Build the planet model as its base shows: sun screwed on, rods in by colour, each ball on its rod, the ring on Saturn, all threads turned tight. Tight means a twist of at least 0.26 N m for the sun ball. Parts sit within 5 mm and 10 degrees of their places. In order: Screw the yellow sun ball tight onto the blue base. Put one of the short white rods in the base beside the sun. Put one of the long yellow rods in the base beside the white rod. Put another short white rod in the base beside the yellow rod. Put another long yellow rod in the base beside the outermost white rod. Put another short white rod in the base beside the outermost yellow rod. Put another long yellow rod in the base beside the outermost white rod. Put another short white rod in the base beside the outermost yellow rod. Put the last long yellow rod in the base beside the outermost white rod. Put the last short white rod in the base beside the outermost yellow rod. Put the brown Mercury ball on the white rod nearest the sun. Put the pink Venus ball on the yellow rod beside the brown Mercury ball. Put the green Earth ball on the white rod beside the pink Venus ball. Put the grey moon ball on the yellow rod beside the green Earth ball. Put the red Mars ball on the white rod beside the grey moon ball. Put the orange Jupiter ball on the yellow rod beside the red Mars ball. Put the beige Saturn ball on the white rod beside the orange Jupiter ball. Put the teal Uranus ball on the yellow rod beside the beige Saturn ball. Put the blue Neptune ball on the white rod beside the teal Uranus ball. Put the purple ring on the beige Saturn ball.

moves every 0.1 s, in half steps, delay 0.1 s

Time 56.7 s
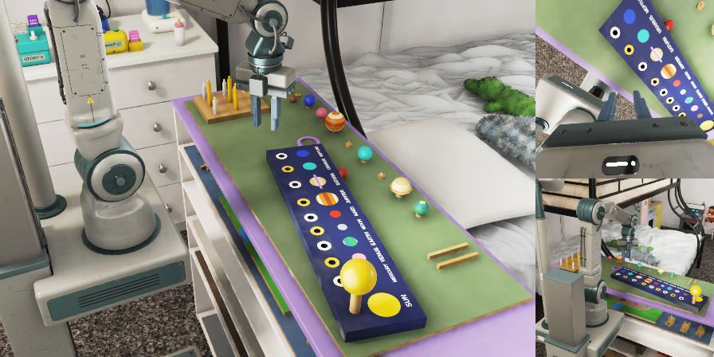C534 R493641514500600500592500460030e416553485

R461510605501474502500
R461510605501476502500
R461510605503476501500
R460510606503474501500
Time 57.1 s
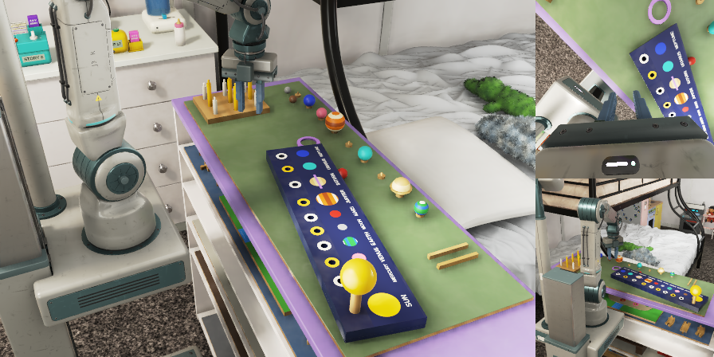C534 R486642533500600499597500475030e419553489

R458508604500474500500
R461508605500474500500
R461510605501476502500
R460512603503476501500
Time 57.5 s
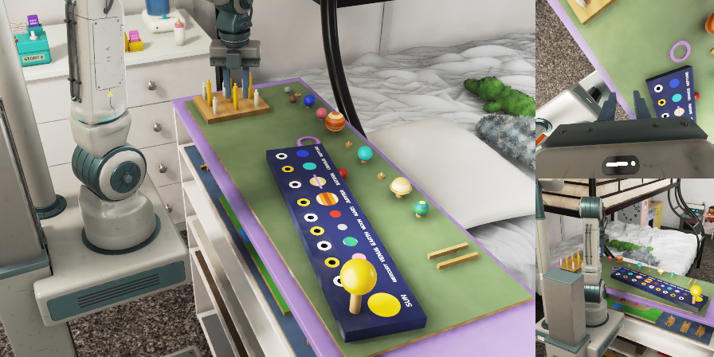C534 R477644558500600499600500496030e424553496

R458514604502474499500
R458518604500474500500
R460522603501474502500
R463530601501474502500
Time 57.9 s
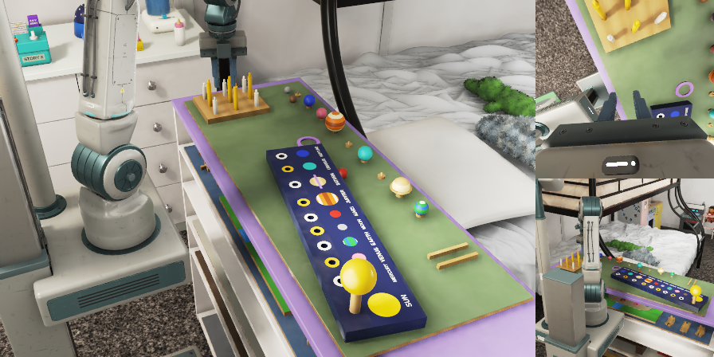C534 R468647580500600499599500514030e431556508

R465540592502476499500
R472552574502478499500
R481558551503482501500
R491548523501488502500
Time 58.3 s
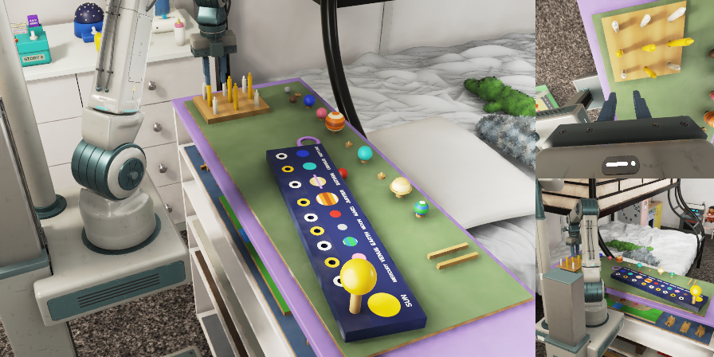C534 R461655600500600499595500531030e437562523

R497532507
R500516500
hold
hold
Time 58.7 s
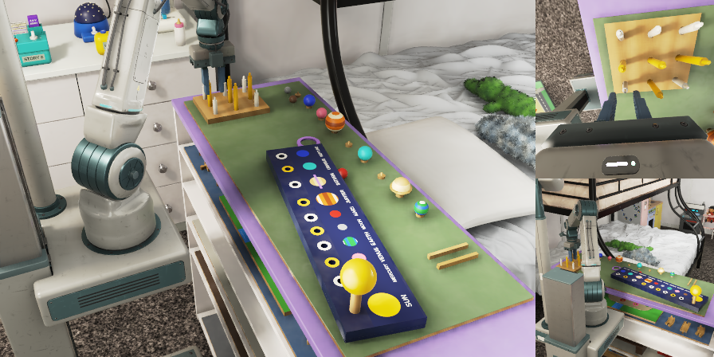C534 R460663603500600500593501537030e439564528

hold
hold
R500510500
R500522500502498499500
R500538500
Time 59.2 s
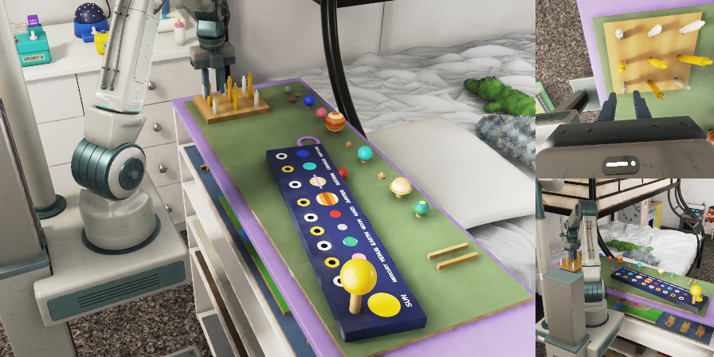C534 R460664603500600500593500536030e439565528

R500548500
R500544500
R500530500
R500514500
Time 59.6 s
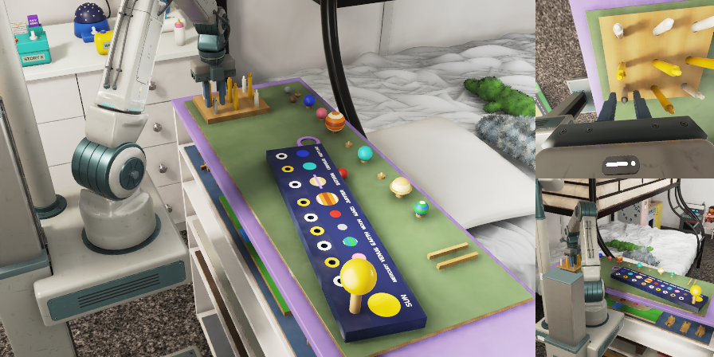C534 R460673603500600500593500537030e441567531

hold
hold
R500498500500500500470
hold
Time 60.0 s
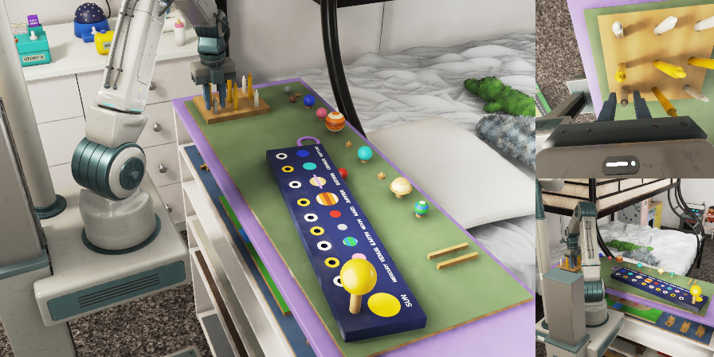C534 R460674603500600500593500537027e441567532

R500500500
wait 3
R500490500
R501476497
R503454493
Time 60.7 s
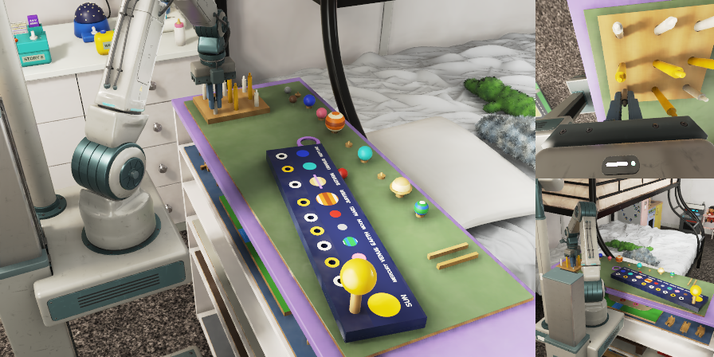C534 R460674603500600500593500537010e441567532

R506440484
R516436456
R526442427
R535454408
